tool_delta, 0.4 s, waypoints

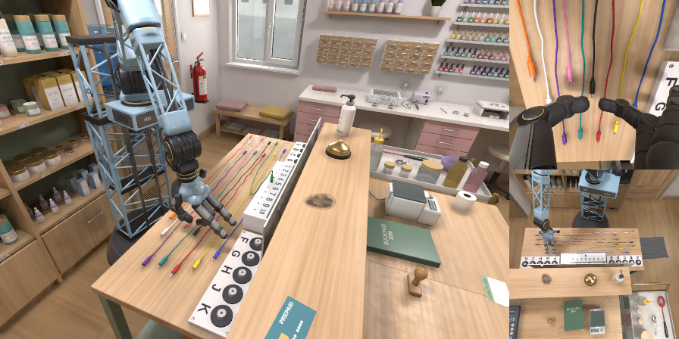R -171 626 670, 5 100 -1, 93 -5 -35, 13, tips 0 -20 158, 30 125 157, 0 17 160, -30 123 158. Camera 682, 2 52 85, 100 -4 0

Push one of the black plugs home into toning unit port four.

R501498531500500500501t500500500i500500501m500501500r500502499
